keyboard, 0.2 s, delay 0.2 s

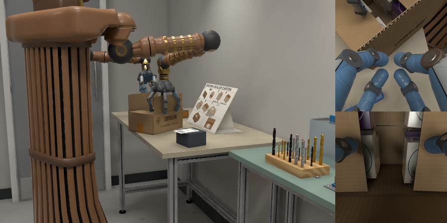R -24 333 2157, -1 100 0, 99 0 11, 132, tips 0 -76 179, 76 0 179, 0 76 179, -75 0 179. L -129 255 2375, 11 77 -63, -61 -45 -65, 20, tips 0 19 179, 19 0 179, 0 -20 179, -20 0 179. Base. Camera 467, 0 16 99, 100 0 0

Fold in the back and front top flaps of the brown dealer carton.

R> d1 f1 s1 x5 middle 0 1 0 ring -2 1 0 L> d20 f3 s17 e1
